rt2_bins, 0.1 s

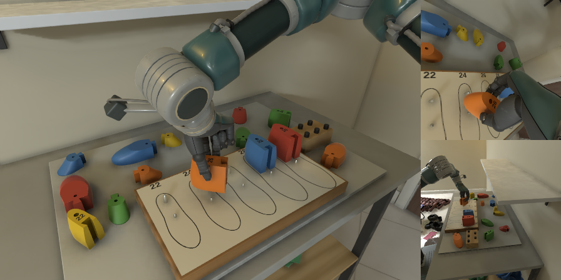R 458 -35 923, -14 -11 -98, 61 -80 0, 31, tips 15 21 125, 24 68 125, 7 68 126, -10 42 56, -22 42 51. Base. Camera 167 221 1226, 63 -56 -54, -67 -74 -1

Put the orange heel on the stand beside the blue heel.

0 129 121 128 128 128 108 211 128 128 128 128 128 128 128 128 128 128 128 128 128 128 128 128 128 128
